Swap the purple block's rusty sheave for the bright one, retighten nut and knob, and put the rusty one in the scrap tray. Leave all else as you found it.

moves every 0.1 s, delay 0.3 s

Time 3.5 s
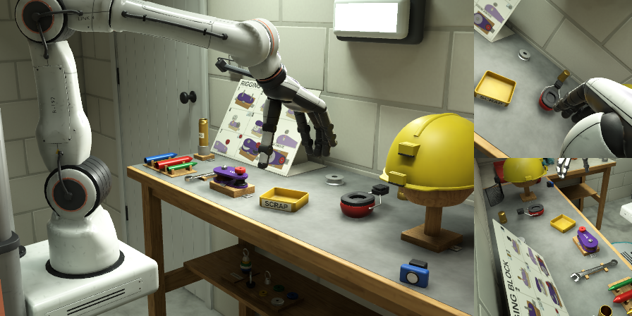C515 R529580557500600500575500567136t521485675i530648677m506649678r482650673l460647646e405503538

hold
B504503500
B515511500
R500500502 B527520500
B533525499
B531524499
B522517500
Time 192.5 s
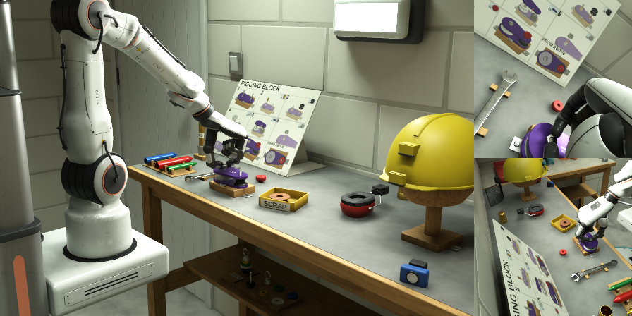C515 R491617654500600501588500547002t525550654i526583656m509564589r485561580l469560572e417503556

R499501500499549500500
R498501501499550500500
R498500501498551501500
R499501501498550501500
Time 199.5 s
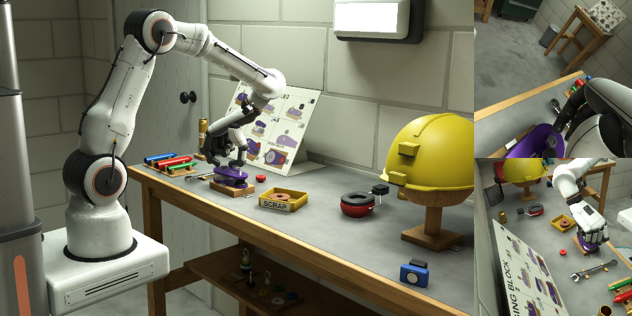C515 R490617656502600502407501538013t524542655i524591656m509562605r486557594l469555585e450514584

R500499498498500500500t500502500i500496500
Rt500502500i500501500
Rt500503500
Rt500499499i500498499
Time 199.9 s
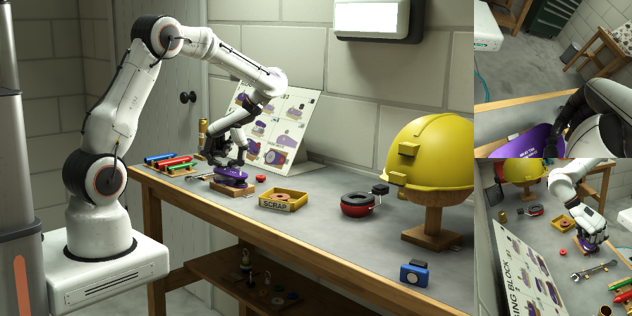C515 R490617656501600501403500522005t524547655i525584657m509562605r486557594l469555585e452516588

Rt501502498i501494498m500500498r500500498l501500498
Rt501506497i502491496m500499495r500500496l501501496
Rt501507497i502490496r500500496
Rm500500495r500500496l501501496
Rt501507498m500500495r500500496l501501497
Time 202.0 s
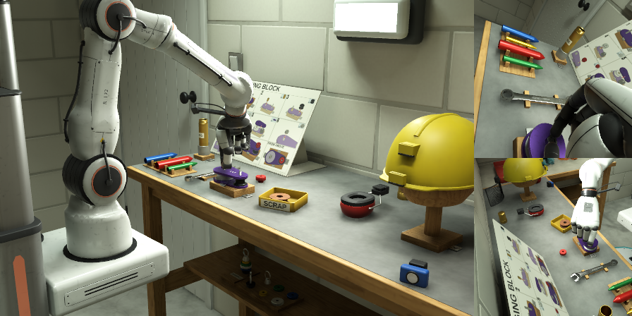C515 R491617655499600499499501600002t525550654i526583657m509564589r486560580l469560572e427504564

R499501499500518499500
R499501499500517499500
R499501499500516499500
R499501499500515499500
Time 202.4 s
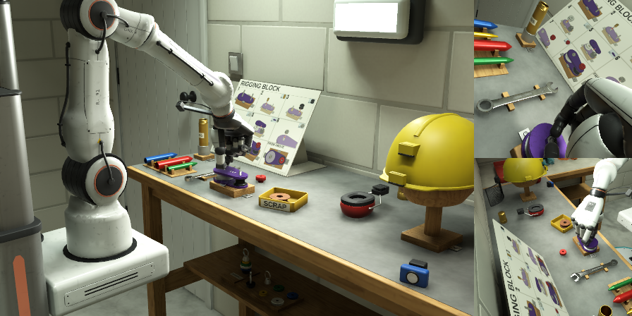C515 R491617655499600500535501594002t525550654i526582657m509564589r486560580l469560572e420503559

R499501499500514499500
R499501499499514499500
R499501499499514499500
R499501499500515500500
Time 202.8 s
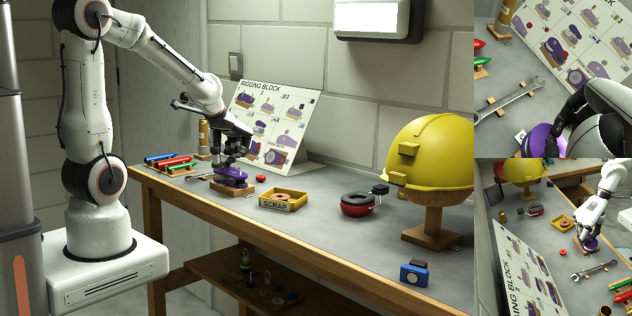C515 R491617655500600500555500584002t525550654i526583657m509564589r486560580l469560572e417503556

R499501499500516500500
R499501499500517499500
R499501499499520499500
R499501499499525500500
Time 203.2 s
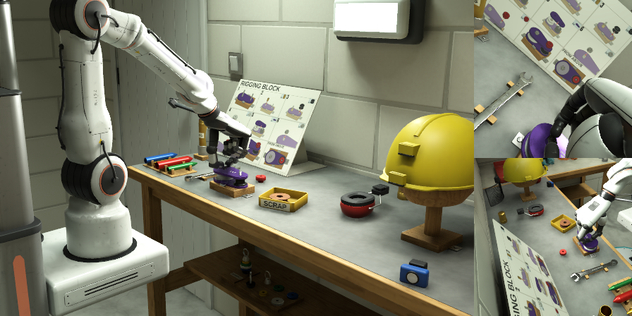C515 R491617655500600500573500568002t524550654i526583657m509564589r486560580l469560572e417503555

R500501499499529499500
R500501500499534499500
R499501500500541500500
R499501500500547500500
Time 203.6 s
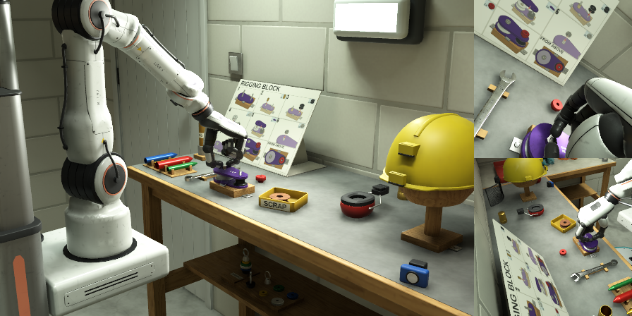C515 R490617655500600500590500543002t525550654i526583657m509564589r486560580l469560572e418503557

R499501500499551500500
R500501501498552500500
R500501501498553501500
R500501501499552501500
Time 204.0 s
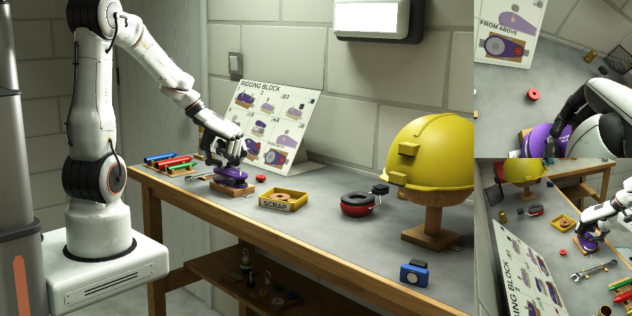C515 R490617655500600502599500485002t525550654i526582657m509564589r486560580l469560572e422504569

R500502501499551501500
R500502501499552501500t502507497i501493496r500501499
R501502501499552501500
R501502501500551501500
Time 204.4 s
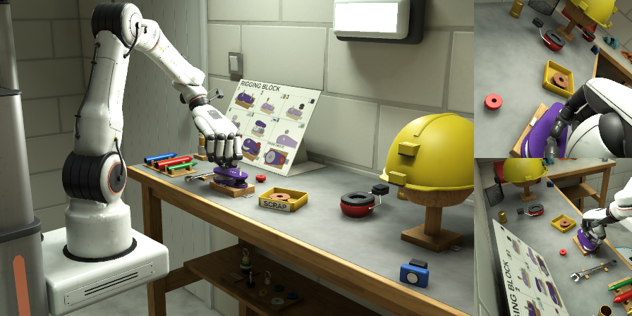C515 R489617655501600501560500420002t524549654i526582657m509564589r486560580l469560572e430510589

R501502501501552501500
R502501501501547501500
R502501500500538501500t502507497
R502501499500525501500i502491496
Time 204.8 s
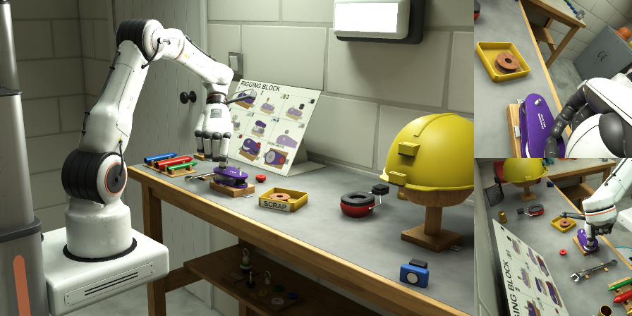C515 R489617655501600500485500401002t524550654i526582657m509564589r486561579l469560572e442520602

R502501499501513501500
hold
hold
Rt501506498i501493497
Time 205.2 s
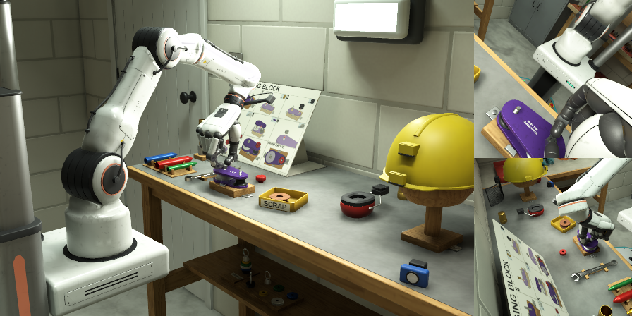C515 R489617656501600499434500424002t524550654i526583656m509564589r486561579l469560572e450524603

Rt500502499i500497499
Rt500499500i500501500
hold
Rt500497500i500502500
Rt500497500i500502500
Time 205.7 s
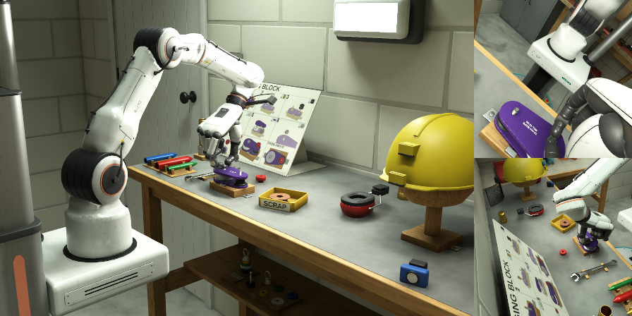C515 R489617656500600500432500427002t524550654i526583657m509564589r486561579l469560572e451524603

Rt500495500i499505500m500500501r500500501l500500501
Rt500495501i499507500m500499507r500499502l500499502
Ri499505500m500499508r500497509l501497507
Rt500498501m500500509r500498506l502495507
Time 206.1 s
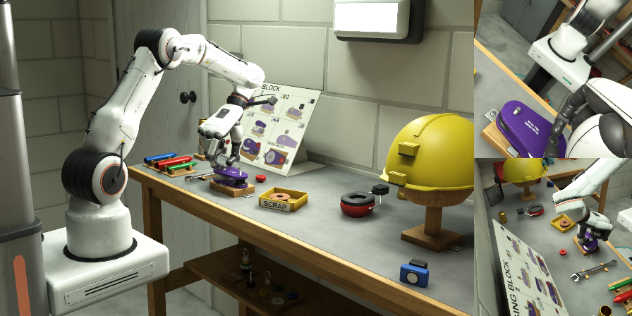C515 R490618656500600500432500427006t524547653i526586657m509564589r486561579l469560572e451524603

R499499499500499500500i500499500m499500508l501498507
R499499498500491500500i500499500m499499507r500498505
R499499498500480500500l500501504
R499499498500467500500m500500502r500499504
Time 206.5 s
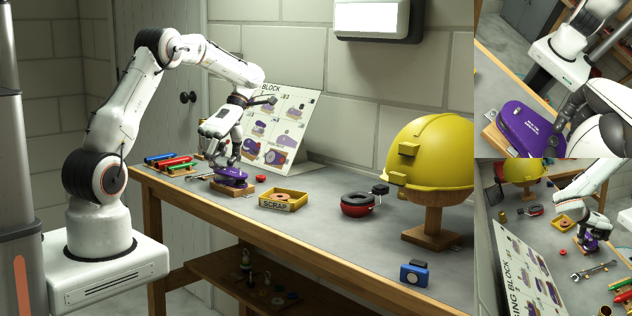C515 R490617656500600500432500427013t524543655i525592657m509563600r486558587l470555579e451524603

R499500498500455500500r500500503l501500502
R499500498500449499500r500501502l501499501
R500498498500448499500
R500498498499449499500
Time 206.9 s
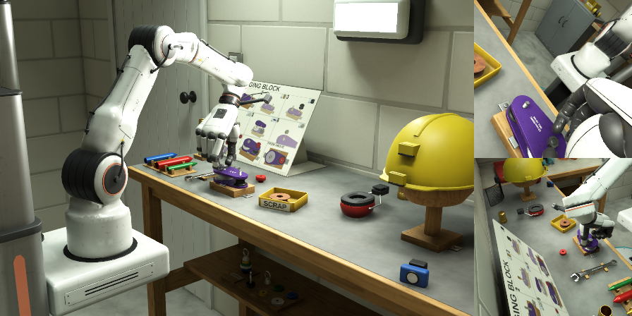C515 R490618655500600500464500407013t524542655i525591657m509562605r486556592l469556584e447522604

R500499497499448499500
R500499498500448499500
R501498498500449499500
R501498498500448500500
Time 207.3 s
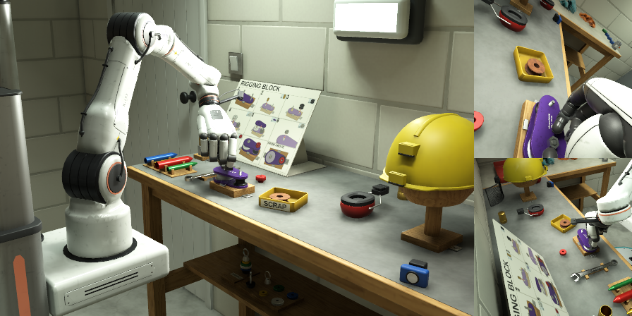C515 R490618655500600500540500408013t524542655i525591657m509562605r486557593l470555585e436515597

R501498498501448500500
R500499498502449500500
R500499498502451499500
R500498499502457499500
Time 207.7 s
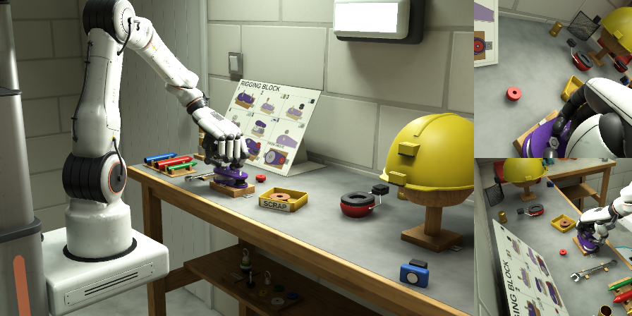C515 R490618655499600499589500454013t524542655i525591657m509562605r486557593l470555585e426506580

R500498499501465500500
R500499499501469500500
R500499499502474500500
R501499499502479500500
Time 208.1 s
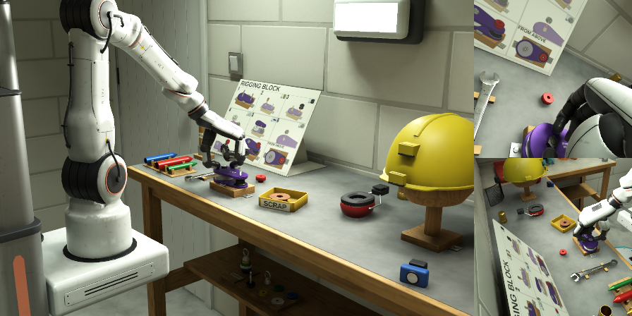C515 R490617655500600498595501531013t524542655i525591657m509562605r486557593l470555585e420503561

R501499500502482500500
R501499500501485500500
R501499499501486501500
R501499499501486501500
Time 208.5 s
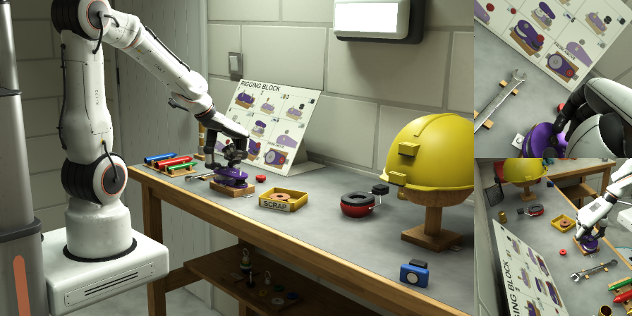C515 R490617655501600499579500561013t524542655i525591657m509562605r486557593l470555585e417503556

R501499499501486500500
R500499500501487500500
R500500500501486501500
R500500500501485501500
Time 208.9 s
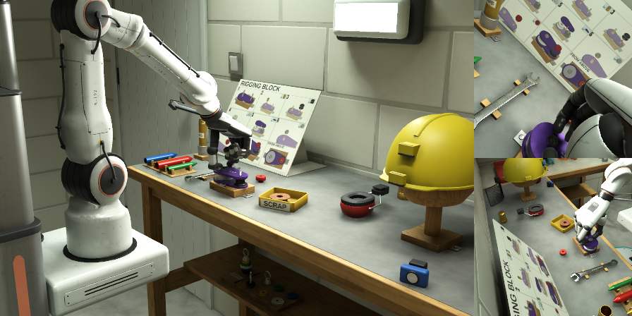C515 R491617655501600499561500579013t524542655i525591657m509562605r486557593l470555585e417503556

R500499500501484501500
R500499500500483501500
R500499500500479501500
R501499500501475501500
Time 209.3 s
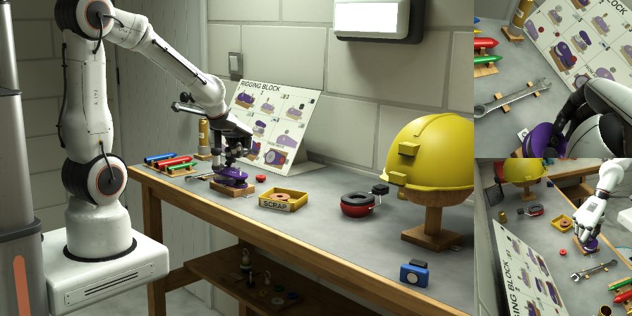C515 R491617655501600499542500591013t524542655i525591657m509562605r486557593l470555585e418503557

R501499500501473501500
R500500500500468501500
R500500500500463501500
R500500500500457501500
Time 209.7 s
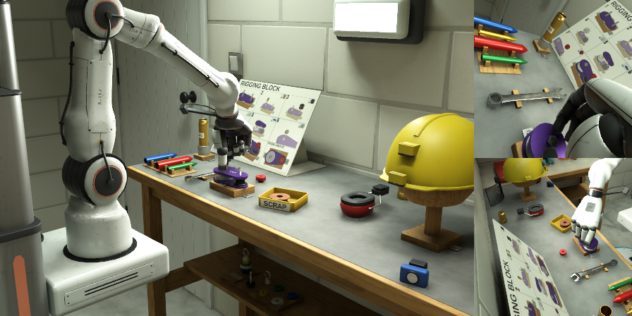C515 R491617655501600500510500600013t524542655i525591657m509562605r486557593l470555585e423503561

R500500500499452501500
R499501500499449502500
R499501499498449502500
R500501499498455502500
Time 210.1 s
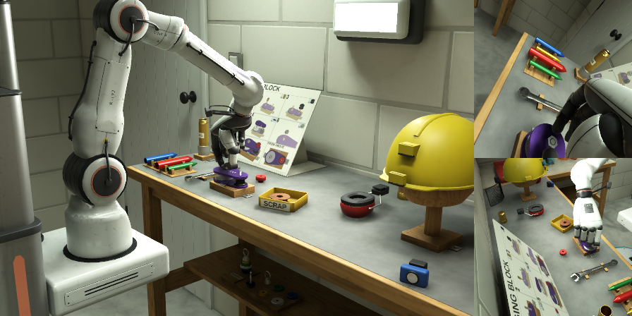C515 R491617656503600501452500588013t524542655i525591657m509562605r486557593l470555585e435505570

R499500499498466502500
R499500499497478501500t500505500i500495500
R499500499497490501500
Ri501494500
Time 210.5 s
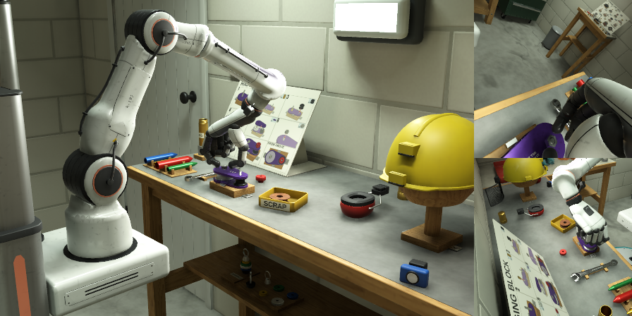C515 R491617656501600502406500535013t524543655i525591657m509562605r486557593l470555585e449513583

Rt500502500i501494500
Rt500502500
Rt500502500
Rt500499500i500498499
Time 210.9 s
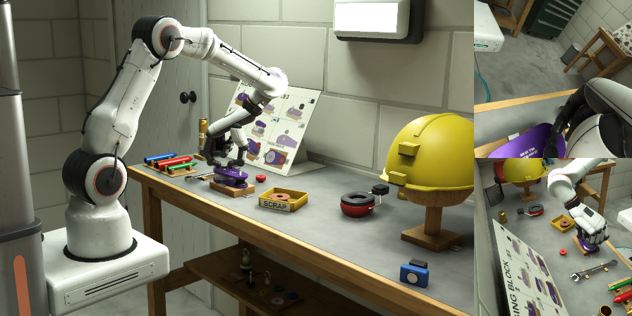C515 R490617656500600500402500522006t524547655i525587657m509562605r486557593l470555585e452516588

Rt500502498i500495497m500500499r500500499l500500499
Rt501505497i501492496m500500495r500500496l501500496
Rt501508496i502491495
Rt501507497m500500495r500500496l501501496
Rt501507497i502491496m500500496r500500496l501501496
Rt501507498m500500496r500500496
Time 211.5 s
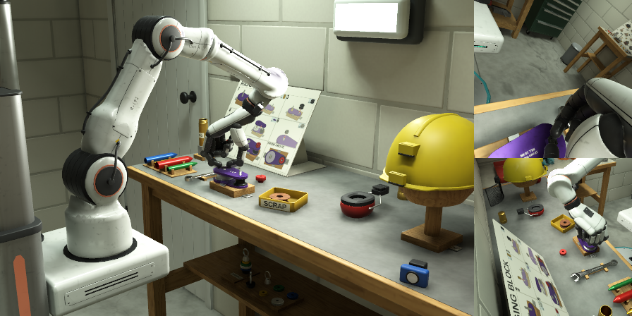C515 R490618656500600500402500522002t524549654i526582656m509562602r486557591l470555582e453517589

Ri501491496m500500496r500501496l500501497
Rm500500496r499501496l500501497
R501499498501506499500m500500496r499501496l500501497
R501500498501516499500m500501496l500501497
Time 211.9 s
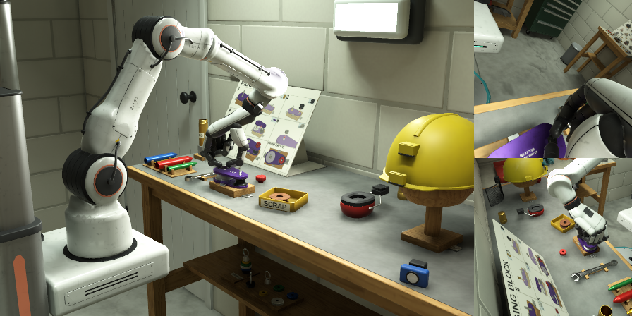C515 R490618656500600500402500522001t525550654i526582657m509562596r487557586l471556577e453517589

R501500498500529500500r500502498
R501500498500542500500m500502498r500502498l500501498
R501500497501549499500
R501499497502552499500m500501499r499502499l500501499
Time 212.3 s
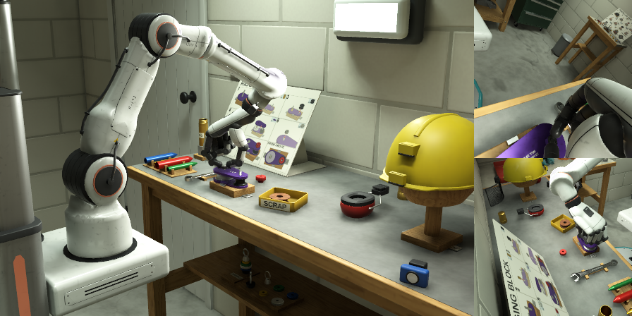C515 R490618656501600500407501538001t525550654i526582657m509563591r486558581l469558574e451515586

R500499497502550499500
R500499497501546499500
R499500497501542498500
R499500497501535498500
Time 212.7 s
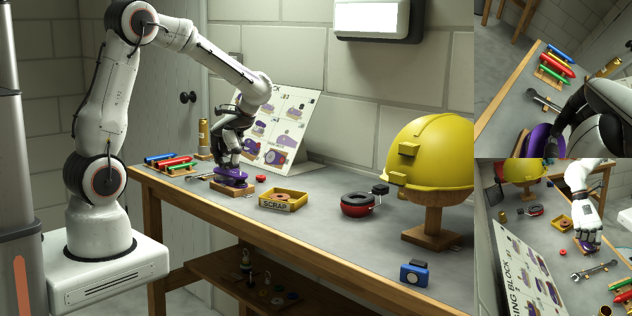C515 R491618656500600498448501585002t525550654i526582657m509564589r486560580l469559572e440507574

R499500498501527498500
R499500498501524498500
R499500498500522498500
R499500498500520499500
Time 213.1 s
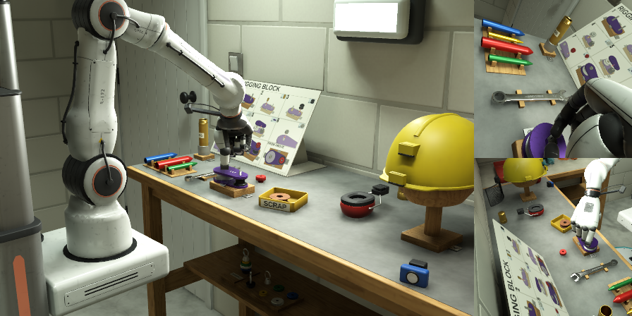C515 R491617655499600499513501599002t525550654i526582657m509564589r485561580l469559572e426503563

R499500498500517499500
R499500499500516499500
R499500499500515499500
R499500499500514499500
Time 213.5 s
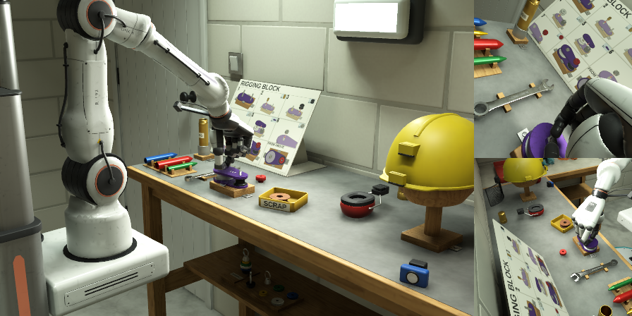C515 R491617655500600500543500590002t525550654i526582657m509564589r485561580l469559572e419503558

R499500499500513499500
R499500499500513500500
R499500499500515500500
R499500499499516499500
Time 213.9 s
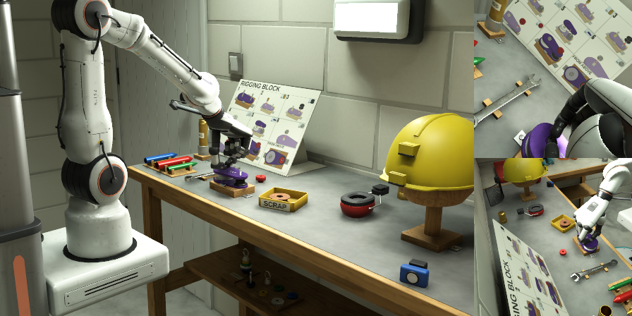C515 R491617655500600500560500580002t525550654i526582657m509564589r485561580l469559572e417503556

R499500499499516499500
R499501499500518500500
R499501499500524500500
R499500499499527499500
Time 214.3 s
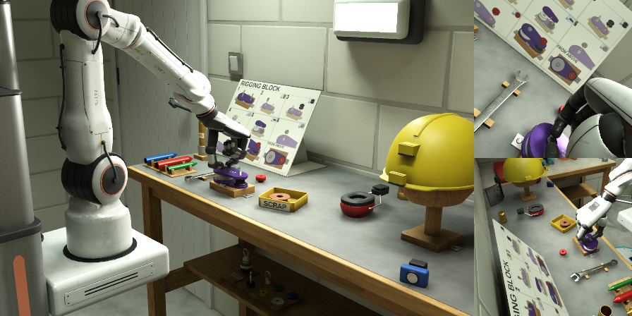C515 R491617655500600500578500563002t524550654i526582657m509564589r485561580l469559572e417503555

R499500499499530499500
R499500499499537499500
R499500500499545500500
R499500500499550500500
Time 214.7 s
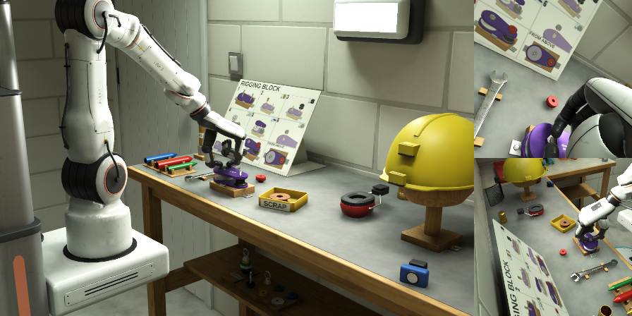C515 R490617655500600500595500531002t525550654i526582657m509564589r485561580l469559572e418503558

R499500500499552500500t500506497
R499501501499552500500i501493496
R499501501499552501500i501494497
R499501501499553501500
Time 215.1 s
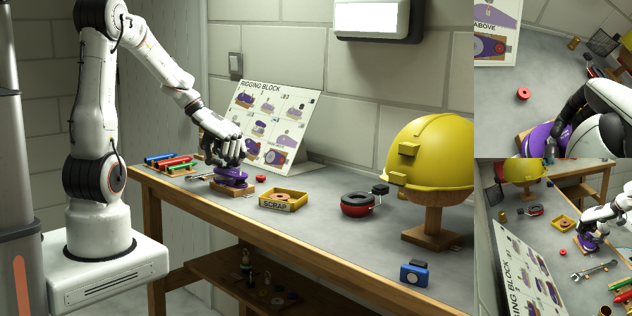C515 R490617655501600501593500464003t524549654i526581657m509564589r485561580l469559572e424504572

R500501502499552501500
R500501502500551501500
R501502501500552501500t502506498
R501502501500552502500
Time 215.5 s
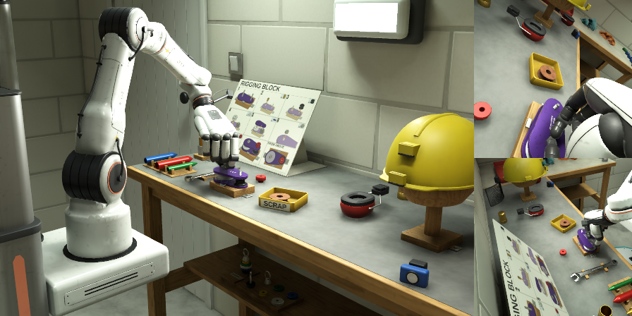C515 R489617655502600500541500409003t523549654i526581657m509564589r485561580l469559572e432512592

R502502501501550502500
R502501501501542501500i502492496
R502501500501531501500t502506498i502491496
R501501499501516501500
